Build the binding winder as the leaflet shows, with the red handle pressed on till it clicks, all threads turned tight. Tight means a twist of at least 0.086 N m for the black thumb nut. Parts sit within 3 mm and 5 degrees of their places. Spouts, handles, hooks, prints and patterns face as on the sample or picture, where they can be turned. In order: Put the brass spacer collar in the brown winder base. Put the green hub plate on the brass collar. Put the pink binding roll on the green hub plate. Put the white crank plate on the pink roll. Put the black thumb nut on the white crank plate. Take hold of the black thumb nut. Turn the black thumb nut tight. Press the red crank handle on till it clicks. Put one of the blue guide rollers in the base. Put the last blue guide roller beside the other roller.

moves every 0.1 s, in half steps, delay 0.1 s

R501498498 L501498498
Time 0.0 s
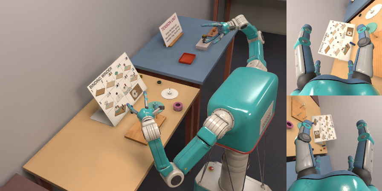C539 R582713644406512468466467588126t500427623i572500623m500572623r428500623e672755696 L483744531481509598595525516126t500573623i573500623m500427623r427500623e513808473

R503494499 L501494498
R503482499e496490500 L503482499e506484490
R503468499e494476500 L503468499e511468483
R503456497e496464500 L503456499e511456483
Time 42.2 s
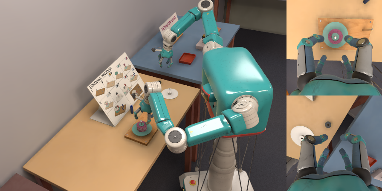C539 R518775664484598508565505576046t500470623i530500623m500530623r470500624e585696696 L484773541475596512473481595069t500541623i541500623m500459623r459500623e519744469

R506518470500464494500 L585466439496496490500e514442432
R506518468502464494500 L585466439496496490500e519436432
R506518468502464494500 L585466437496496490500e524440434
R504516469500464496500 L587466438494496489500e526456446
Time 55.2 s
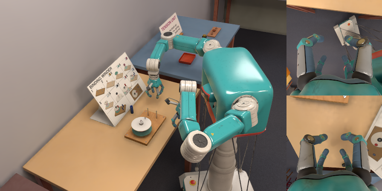C539 R501790609502600500463501593049t500469623i531500623m500531623r469500623e526734674 L530756508492600503464494593069t500541623i541500623m500459623r459500623e534717436

R523516610502490501500
R521514610502490501500
R518514611500490500500
R518514613500490500500
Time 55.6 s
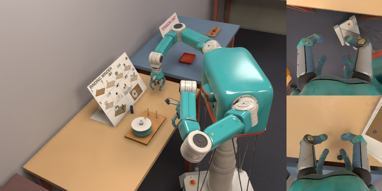C539 R505793633501600500455501590049t500469623i531500623m500531623r469500623e544729690 L530756508492600503464494593069t500541623i541500623m500459623r459500623e534717436

R515514609500490500500
R513512602500490500500
R509508581500492500500
R506504556500494500500
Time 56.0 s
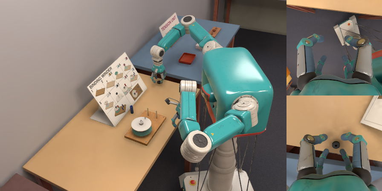C539 R508797656501600500449501586049t500469623i531500623m500531623r469500623e560721698 L530756508492600503464494593069t500541623i541500623m500459623r459500623e534717436

R503502529
hold
hold
hold
hold
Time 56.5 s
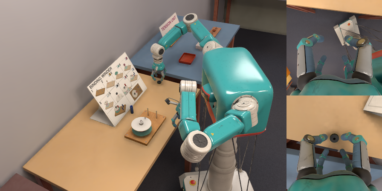C539 R508798661501600500448501585049t500469623i531500623m500531623r469500623e564719699 L530756508492600503464494593069t500541623i541500623m500459623r459500623e534717436

R503518499t500504500i496500500m500496500r505500500
R502536501m500495500
R502538501t500504500i496500500m500495500r505500500
R500530500t500504500i496500500m500495500r506500500
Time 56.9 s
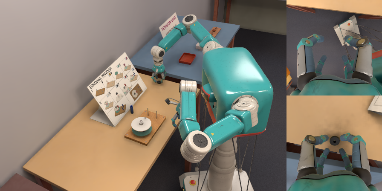C539 R508803661502600500448501585042t500472623i528500623m500528623r473500623e564721699 L530756508492600503464494593069t500541623i541500623m500459623r459500623e534717436

R500516500t500504500i496500500m500495500r505500500
Rt500504500i496500500m500495500r506500500
R502498501t500504500i496500500m500495500r506500500
Rt500504500i496500500m500495500r506500500
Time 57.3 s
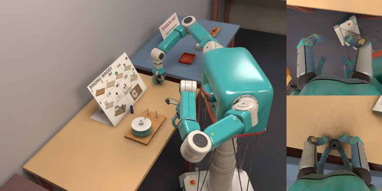C539 R508806661502600500448501585032t500477623i524500623m500522623r479500623e562723699 L530756508492600503464494593069t500541623i541500623m500459623r459500623e534717436

Rt500504500i496500500m500495500r506500500
Rt500504500i496500500m500495499r506500499
R501498498t500504500i500500501m500497500r501500499
Rt500502499i496500498m500496498r505500497
Rt500505497i491500495m500490495r510500495
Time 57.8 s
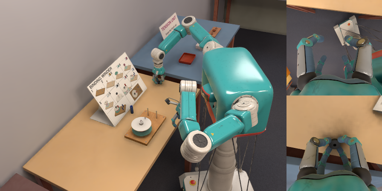C539 R508806661501600500448501585024t500481623i521500624m500519624r483500624e563723699 L530756508492600503464494593069t500541623i541500623m500459623r459500623e534717436

Rt500508496i486500493m500485493r515500493
Rt500508496i487500494
Rm500487494
R500494500500498500500
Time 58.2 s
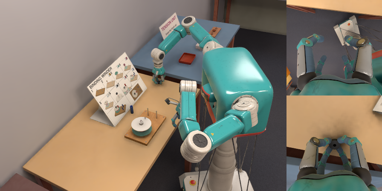C539 R508806661501600500448501585022t500482623i520500622m500517623r485500623e562723699 L530756508492600503464494593069t500541623i541500623m500459623r459500623e534717436

R500476496500492500500
R494456487500486500500
R487458467500480500500
R477470445500474500500
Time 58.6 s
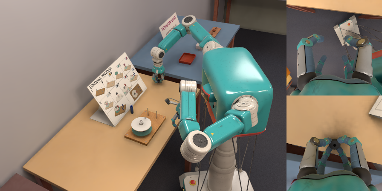C539 R508802660502600500443501582022t500482622i520500622m500517623r485500623e562722699 L530756508492600503464494593069t500541623i541500623m500459623r459500623e534717436

R466478422500470500500
R460480406500466500500
R459480398500466500500e416534458
R460478396500466500500
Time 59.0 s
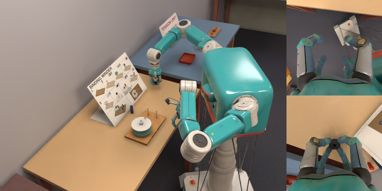C539 R501797644501600500426501568022t500482622i520500622m500517623r485500623e551728694 L530756508492600503464494593069t500541623i541500623m500459623r459500623e534717436

R464478397500464500500
R465478398500464500500
R466478396500466500500
R469478395500466500500
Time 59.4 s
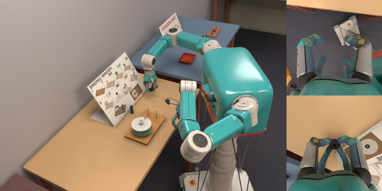C539 R493793622502600500411501546022t500482622i520500622m500517623r485500623e533733682 L530756508492600503464494593069t500541623i541500623m500459623r459500623e534717436

R471478394498464499500
R474478393498464499500
R476480393500466500500
R478480392500466500500
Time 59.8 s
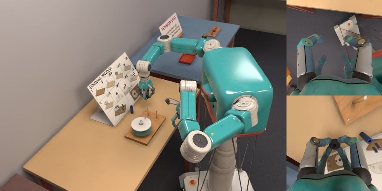C539 R486788599502600500402502521022t500482622i520500622m500517623r485500623e518735663 L530756508492600503464494593069t500541623i541500623m500459623r459500623e534717436

R480478393500464500500
R483476392500464500500
R485478393499466502500
R487478392497466501500
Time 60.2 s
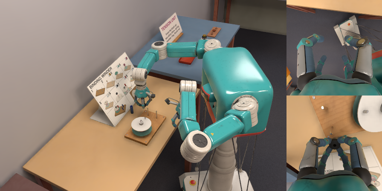C539 R482784576503600501400503495022t500482622i520500622m500517623r485500623e509734642 L530756508492600503464494593069t500541623i541500623m500459623r459500623e534717436

R488478394498466499500
R492480402500468500500
R494484422499476502500
R497488447499484502500
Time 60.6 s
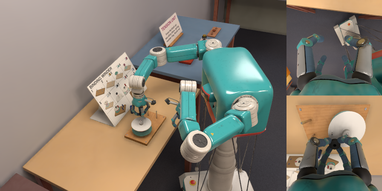C539 R479781553503600502405503470022t500482622i520500622m500517623r485500623e507730619 L530756508492600503464494593069t500541623i541500623m500459623r459500623e534717436

R500492474500490500500
hold
hold
hold
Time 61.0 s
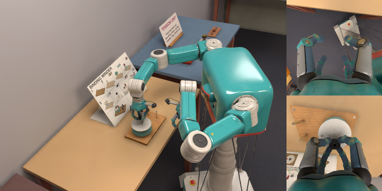C539 R478779546503600502407503462022t500482622i520500622m500517623r485500623e508729611 L530756508492600503464494593069t500541623i541500623m500459623r459500623e534717436

R502500501499500502500
R501504503499500504500
R501506503
R501506503
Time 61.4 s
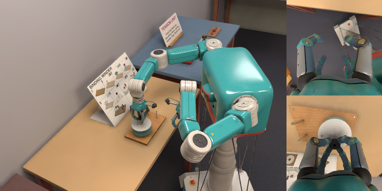C539 R478780546501600501407502462022t500482622i520500622m500517623r485500623e508729612 L530756508492600503464494593069t500541623i541500623m500459623r459500623e534717436

R502506501499500502500
R502508501
R502508501
R502506501t500508496r513500494
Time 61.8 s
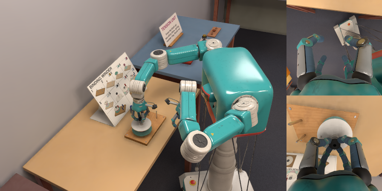C539 R478782546500600501407500462022t500482622i520500622m500517623r485500623e508730612 L530756508492600503464494593069t500541623i541500623m500459623r459500623e534717436

R502506501
R502506501
R502506501
hold
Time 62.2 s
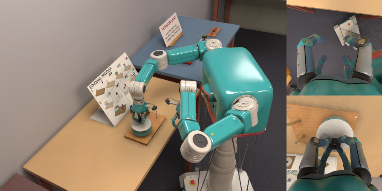C539 R478784546500600501407500462022t500482622i520500622m500517623r485500623e508731612 L530756508492600503464494593069t500541623i541500623m500459623r459500623e534717436

hold
R502502501500516500500
R502502501500542500500
R502502501500568500500
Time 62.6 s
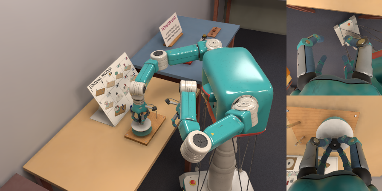C539 R478784546500600501405500470022t500482622i520500622m500517623r485500623e508731612 L530756508492600503464494593069t500541623i541500623m500459623r459500623e534717436

R502502501500586500500
R502502501500594500500
R502502501500598500500
R500500500500598500500
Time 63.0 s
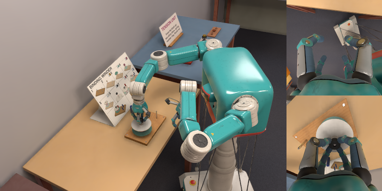C539 R479784546500600501405500532022t500482622i520500622m500517623r485500623e508732612 L530756508492600503464494593069t500541623i541500623m500459623r459500623e534717436

R500500500500598500500
R499502502499600502500
R499502502499600502500
R499502502500598500500
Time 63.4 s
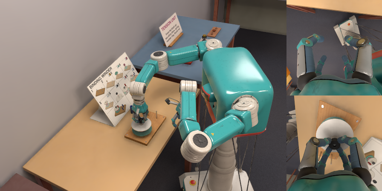C539 R479784546500600500450500586022t500482622i520500622m500517623r484500623e508732612 L531756508492600503464494593069t500541623i541500623m500459623r459500623e534717436

R497500501500598500500
R497500503500600500500
R499502504500600500500
R499502504502598501500
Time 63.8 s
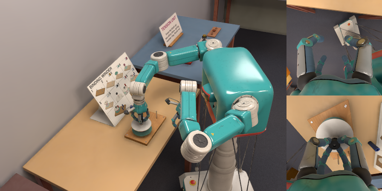C539 R479784546501600500519500598022t500482622i519500622m500517623r484500623e508733612 L531756508492600503464494593069t500541623i541500623m500459623r459500623e534717436

R498502506502598501500
R498500506502600501500
R498500506502600501500
R498502506502600501500i489499496
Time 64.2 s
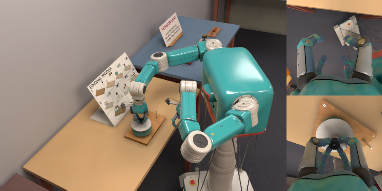C539 R479784546501600500579499562022t500482622i519500622m500517623r484500623e508734612 L530756508492600503464494593069t500541623i541500623m500459623r459500623e534717436

R500500506500600500500
R499500508500598500500
R499502508502598501500
R500502506502600501500
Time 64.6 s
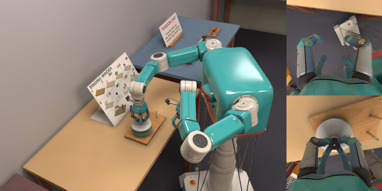C539 R479784545500600499600500495022t500482622i519500622m500517623r484500623e508735612 L530756508492600503464494593069t500541623i541500623m500459623r459500623e534717436

R501500507502600501500
R501500507501598498500
R501500507501598498500
R501500507502600501500
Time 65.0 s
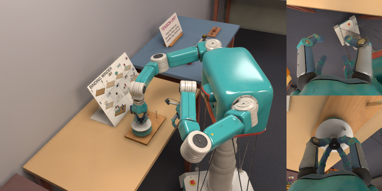C539 R478784545500600500572499430022t500482622i519500622m500517623r484500623e508736612 L530756508492600503464494593069t500541623i541500623m500459623r459500623e534717436

R501500507502600501500
R504500506501598498500
R504500506501594498500
R504500506500562500500
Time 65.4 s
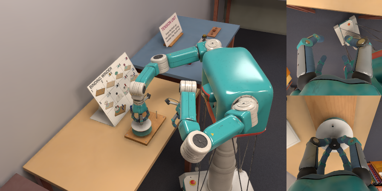C539 R478784546500600500508500400022t500482622i519500623m500518623r484500623e509737611 L530756508492600503464494593069t500541623i541500623m500459623r459500623e534717436

R505500504502526501500
hold
hold
R502496501500500500500
